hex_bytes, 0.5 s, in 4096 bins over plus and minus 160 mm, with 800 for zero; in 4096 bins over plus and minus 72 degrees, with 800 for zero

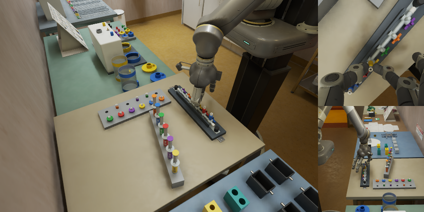R 144 517 553, 0 100 0, 46 0 89, 6, tips 0 -16 175, 30 95 176, 0 13 178, -30 95 176. Base. Camera 599, -3 70 71, 100 4 0

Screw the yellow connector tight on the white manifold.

80980479480480152EEAE80071A84480080080080093F87880080B800800800800
